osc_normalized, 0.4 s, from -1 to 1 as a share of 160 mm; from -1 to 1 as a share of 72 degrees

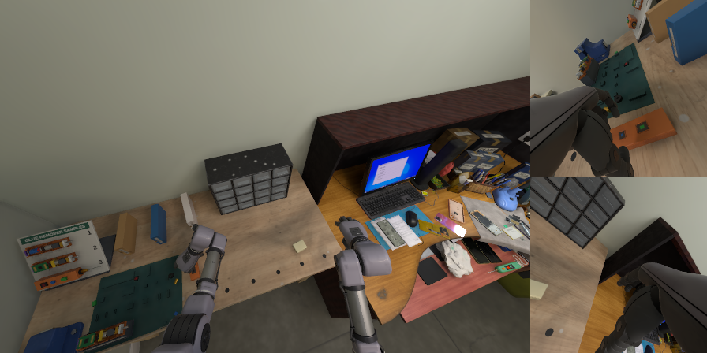R 445 -337 1108, 9 -22 -97, 100 -2 9, 96, tips 15 -12 123, 26 105 124, 5 106 125, -16 106 122, -40 102 103. L 457 313 916, 0 0 -100, 53 -85 0, 30, tips 15 -15 108, 24 -77 110, 5 -43 74, -11 -40 66, -27 -37 59. Base. Camera 235 -7 1804, 61 -6 -79, -9 -100 0

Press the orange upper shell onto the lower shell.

[0.000, 0.000, 0.000, 0.000, 0.000, 0.000, -1.00, 0.000, 0.000, 0.000, 0.000, 0.000, 0.000, 0.000, 0.000, 0.000, 0.000, 0.000, 0.000, 0.000, 0.000, 0.000, 0.002, -0.004, -0.010, 0.000, 0.000, 0.009, 0.37, 0.000, 0.000, 0.000, 0.000, 0.000, 0.000, 0.000, 0.000, 0.000, 0.000, 0.000, 0.000, 0.000, 0.000, 0.000, 0.000, 0.000, 0.000]
